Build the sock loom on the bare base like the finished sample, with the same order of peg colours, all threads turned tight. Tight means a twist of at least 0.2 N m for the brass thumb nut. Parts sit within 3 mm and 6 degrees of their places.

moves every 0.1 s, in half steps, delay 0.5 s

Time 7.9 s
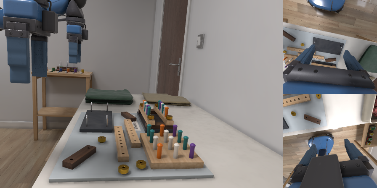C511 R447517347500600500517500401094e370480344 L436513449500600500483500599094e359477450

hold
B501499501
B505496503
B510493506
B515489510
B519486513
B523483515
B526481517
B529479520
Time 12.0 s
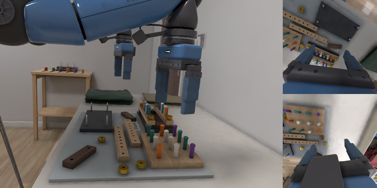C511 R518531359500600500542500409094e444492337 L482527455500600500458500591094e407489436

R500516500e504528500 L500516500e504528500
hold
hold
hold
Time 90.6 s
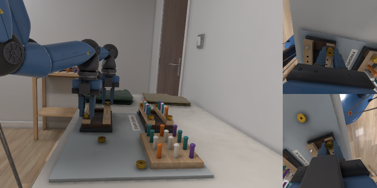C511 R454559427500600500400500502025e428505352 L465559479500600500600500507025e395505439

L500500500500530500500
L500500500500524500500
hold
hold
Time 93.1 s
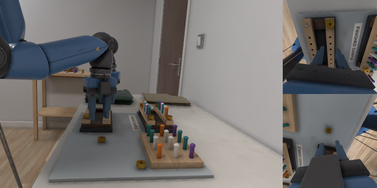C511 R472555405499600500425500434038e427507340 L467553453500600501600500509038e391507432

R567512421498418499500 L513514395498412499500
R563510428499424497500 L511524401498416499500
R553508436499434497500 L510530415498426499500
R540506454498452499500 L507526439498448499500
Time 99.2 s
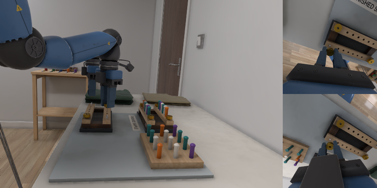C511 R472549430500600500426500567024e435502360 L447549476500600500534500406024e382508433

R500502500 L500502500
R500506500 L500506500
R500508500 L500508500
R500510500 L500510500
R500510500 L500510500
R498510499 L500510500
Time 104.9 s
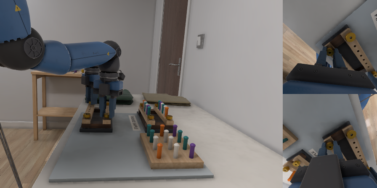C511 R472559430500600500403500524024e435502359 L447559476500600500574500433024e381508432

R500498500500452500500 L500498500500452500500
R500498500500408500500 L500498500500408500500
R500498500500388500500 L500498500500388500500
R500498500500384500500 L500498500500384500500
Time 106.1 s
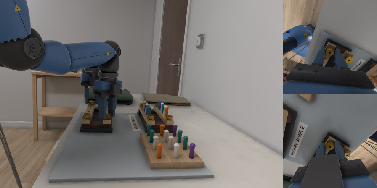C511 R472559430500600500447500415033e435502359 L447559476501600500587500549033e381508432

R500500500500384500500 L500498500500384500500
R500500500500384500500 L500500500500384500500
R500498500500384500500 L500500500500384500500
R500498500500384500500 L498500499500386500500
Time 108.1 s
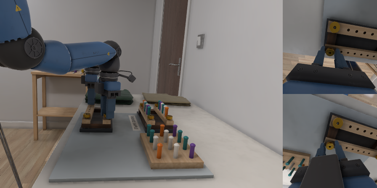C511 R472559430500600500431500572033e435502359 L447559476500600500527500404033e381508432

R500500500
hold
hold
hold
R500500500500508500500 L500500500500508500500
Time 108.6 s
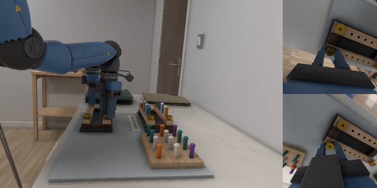C511 R472559430500600500428500569033e435502359 L447559476500600500531500405033e381508432

R500500500500550500500 L500500500500548500500
R500500500501594498500 L500500500500592500500
R500500500501612498500 L500500500500612500500
R500500500500614500500 L500500500500616500500
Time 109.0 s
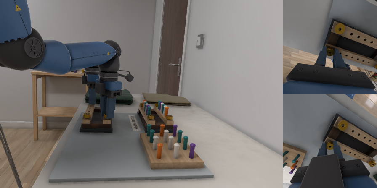C511 R472559430500600499428500569024e435502359 L447559476500600500531500405024e381508432

R500500500500614500500 L500500500500616500500
R500500500500616500500 L500500500500616500500
R499500502500616500500 L500500500500616500500
R499500502500616500500 L500500500500616500500
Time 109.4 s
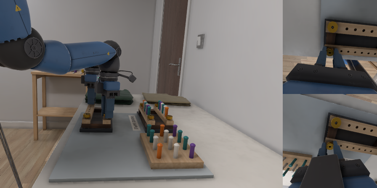C511 R472559430500600500458500591024e435502359 L447559476500600500495500400024e381508432

R499500502500616500500 L500500500500616500500
R499500502500616500500 L500500500500616500500
R500500500500616500500 L500500500500616500500
R500500500500616500500 L500500500500616500500
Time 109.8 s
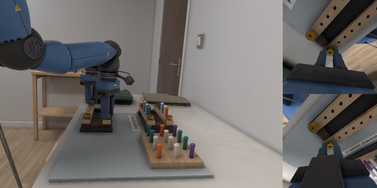C511 R472559430500600500543500590024e435502359 L447559476500600500419500441024e381508432

R500500500500616500500 L500500500500616500500
R500500500500616500500 L500500500500616500500
R500500500500616500500 L500500500500616500500
R502500501500616500500 L500500500500616500500
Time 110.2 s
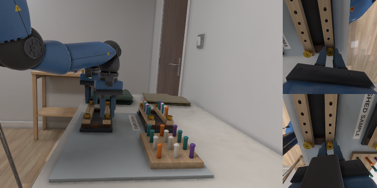C511 R472559429500600500599500513024e435502359 L447559476500600500407500536024e381508432

R502500501500616500500 L500500500500616500500
R502500501500616500500 L500500500500616500500
R500500500500616500500 L500500500500616500500
R500500500500616500500 L500500500500616500500
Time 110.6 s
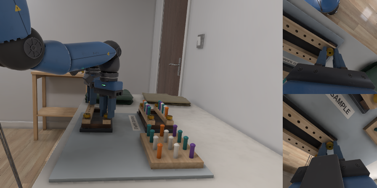C511 R472559430500600500580500440024e435502359 L447559476500600500458500591024e381508432

R500500500500616500500 L500500500500616500500
R500500500500616500500 L500500500500616500500
R500500500500616500500 L500500500500614500500
R500500500500616500500 L500500500500614500500
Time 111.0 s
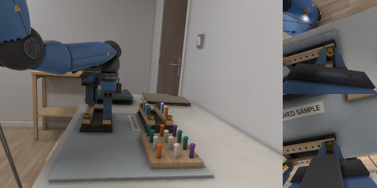C511 R472559430500600500504500400024e435502359 L447559476500600500544500590024e381508432

R500500500500616500500 L500500500500616500500
R500500500500608500500 L500500500500608500500
R500500500500566500500 L500500500500568500500
R500500500500522500500
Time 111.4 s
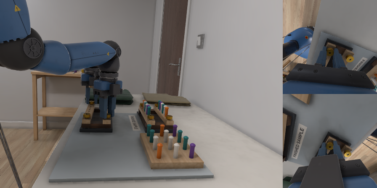C511 R472559430500600500418500442024e435502359 L447559476500600500599500512024e381508432

hold
hold
R500500500500500500510 L500500500500500500510
R500500500500500500509 L500500500500500500509
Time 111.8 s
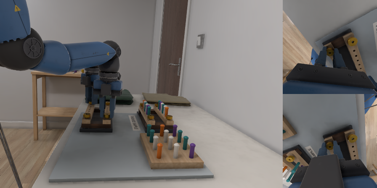C511 R472559430500600500401500514024e435502359 L447559476500600500581500441024e381508432

hold
hold
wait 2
R500500500500492500500 L500498500500492500500
R500500500500450500500 L500498500500450500500
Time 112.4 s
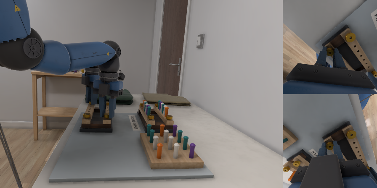C511 R472559430500600500403500524024e435502359 L447559476500600500574500433024e381508432

R500498500500408500500 L500500500500408500500
R500498500500388500500 L500500500500390500500
R500500500500384500500 L500500500500384500500
R500500500500384500500 L500500500500384500500
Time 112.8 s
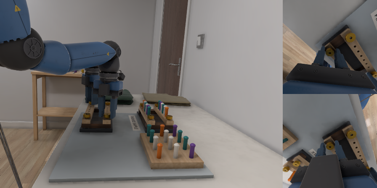C511 R472559430500600500403500523033e435502359 L447559476500600500575500434033e381508432

R500500500500384500500 L500500500500384500500
R500498500500386500500 L498498499500384500500
R500498500500386500500 L498498499500384500500
R500500500500384500500 L500500500500384500500
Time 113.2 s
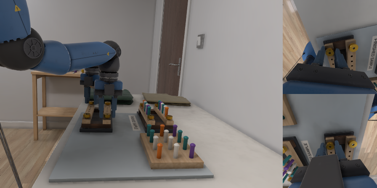C511 R472559430500600500406500466033e435502359 L447559476500600500599500485033e381508432

R500500500500384500500 L500500500500384500500
R500500500500384500500 L500500500500386500500
R498500499500384500500 L500500500500386500500
R498500499500384500500 L500500500500384500500
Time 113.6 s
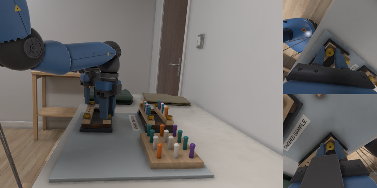C511 R472559430500600500467500406033e435502359 L447559476500600500574500567033e381508432

R500500500500384500500 L500498500500384500500
R500498500500384500500 L500498500500384500500
R500498500501384498500 L500500500500384500500
R500500500501384498500 L500500500500384500500
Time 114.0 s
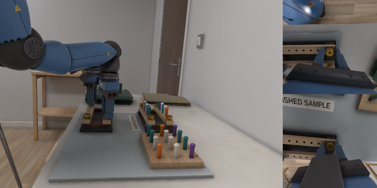C511 R472559430500600500552500415033e435502359 L447559476500600500495500600033e381508432

R500500500498386499500 L500498500500384500500
R500500500498386499500 L500498500501384498500
R500500500500384500500 L500500500501384498500
R498500499500384500500 L498500499500386500500
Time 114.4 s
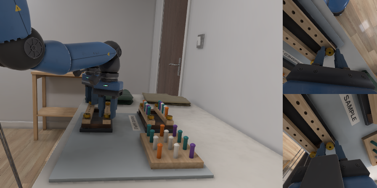C511 R472559430500600500600500498033e435502359 L447559476500600500413500549033e381508432

R500498500500384500500 L498500499500386500500
R500498500500384500500 L500500500500384500500
R500500500500384500500 L501500498500384500500
R500500500500384500500 L500500500500384500500
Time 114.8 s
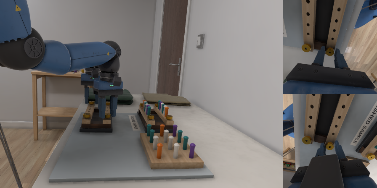C511 R472559430500600500573500568033e435502359 L447559477500600500403500474033e381508432

R500500500500392500500 L500498500501392498500
R500500500500434500500 L500498500501434498500
R498500499500478500500 L500500500500478500500
hold
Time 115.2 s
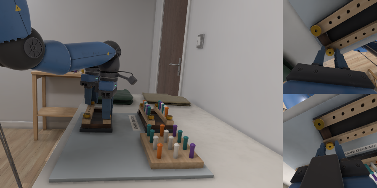C511 R472559430500600500482500598033e435502359 L447559476500600500469500405033e381508432

hold
R500498500500500500467 L500498500500500500467
hold
hold
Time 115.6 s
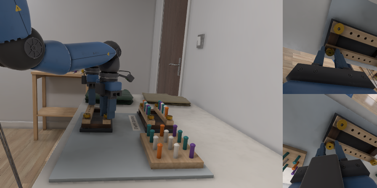C511 R472559430500600500429500570033e435502359 L447559476500600500529500404033e381508432

R500500500
L500500500
hold
R500500500500508500500 L500500500500508500500
R500500500500550500500 L500500500500550500500
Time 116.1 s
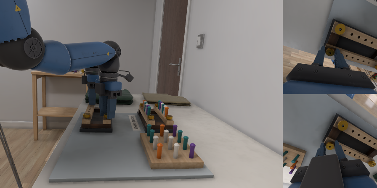C511 R472559430500600500427500569033e435502359 L447559477500600500531500405033e381508432

R500500500500594500500 L500500500500594500500
R500500500500612500500 L500500500500612500500
R500500500500614500500 L500500500500614500500
R500500500500616500500 L500500500500616500500
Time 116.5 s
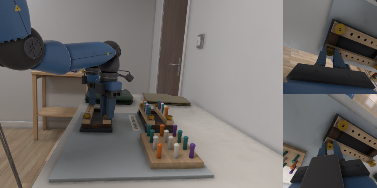C511 R472559430500600500427500569024e435502359 L447559476500600500531500405024e381508432

R500500500500616500500 L499500502500616500500
R500500500500616500500 L499500502500616500500
R500500500500616500500 L499500502500616500500
R500500500500616500500 L499500502500616500500
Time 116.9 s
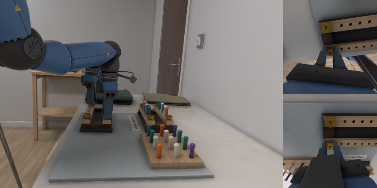C511 R472559430500600500489500599024e435502359 L447559476500600500462500407024e381508432

R500500500500616500500 L500500500500616500500
R500500500500616500500 L500500500500616500500
R500500500500616500500 L500500500500614500500
R499500502500616500500 L502500501500616500500
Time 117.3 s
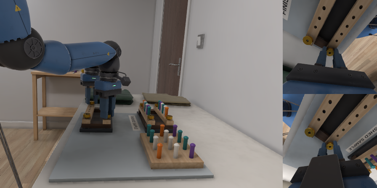C511 R472559430500600500562500579024e435502359 L447559476500600500408500460024e381508432

R499500502500616500500 L502500501500616500500
R499500502500616500500 L502500501500616500500
R500500500500616500500 L502500501500616500500
R500500500500616500500 L502500501500616500500
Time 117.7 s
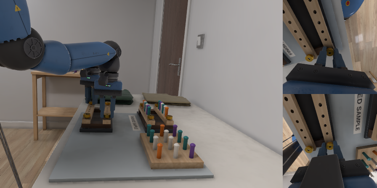C511 R472559429500600500600500491024e435502359 L447559476500600500417500556024e381508432

R500500500500616500500 L500500500500616500500
R500500500500616500500 L500500500500616500500
R500500500500616500500 L500500500500616500500
R500500500500616500500 L500500500500616500500
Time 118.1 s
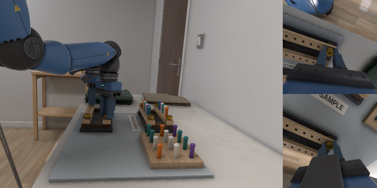C511 R472559430500600500556500417024e435502359 L447559476500600500490500600024e381508432

R500500500500616500500 L500500500500616500500
R500500500500616500500 L500500500500616500500
R500500500500616500500 L500500500500616500500
R500500500500614500500 L500500500500616500500
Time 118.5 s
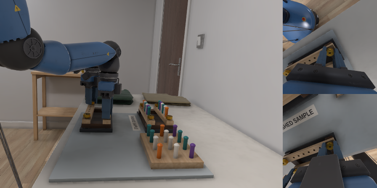C511 R472559430500600500471500404024e435502359 L447559476500600500571500570024e381508432

R500500500500608500500 L500500500500608500500
R500500500500568500500 L500500500500566500500
L500500500500522500500
hold
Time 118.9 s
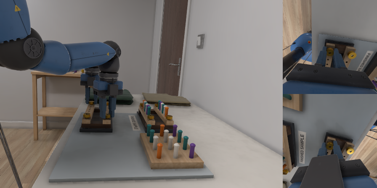C511 R472559430500600500412500452024e435502359 L447559476500600500600500500024e381508432

hold
R500500500500500500510 L500500500500500500510
R500500500500500500509 L500500500500500500509
hold
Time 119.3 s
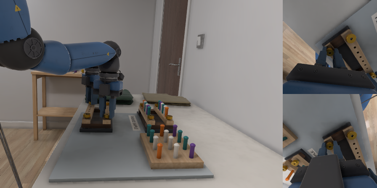C511 R472559430500600500403500524024e435502359 L447559476500600500574500433024e381508432

hold
hold
hold
R500500500500474500500 L498500499500476500500
R500500500500430500500 L498500499500430500500
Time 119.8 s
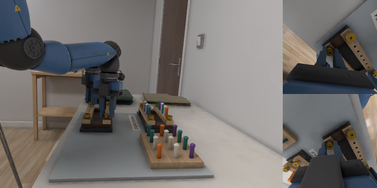C511 R472559430500600500403500524033e435502359 L447559476500600500574500433031e381508432

R500498500500402500500 L500498500500400500500
R500498500500392500500 L500498500500392500500
R500500500500390500500 L500500500500392500500
R500500500500390500500 L500500500500390500500
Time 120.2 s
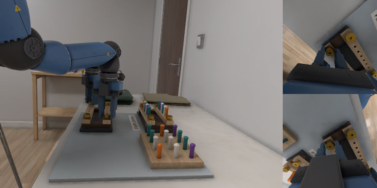C511 R472559430500600500401500516033e435502359 L447559476500600500579500439033e381508432

R500500500500392500500 L500500500500390500500
R500500500500392500500 L500500500500390500500
R498500499500390500500 L500500500500392500500
R498500499500390500500 L500498500500392500500
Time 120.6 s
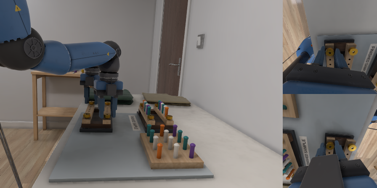C511 R472559430500600500414500450033e435502359 L447559476500600500600500503033e381508432

R500498500500416500500 L500498500500416500500
R500498500500460500500 L500500500500460500500
L500500500500490500500
R500500500
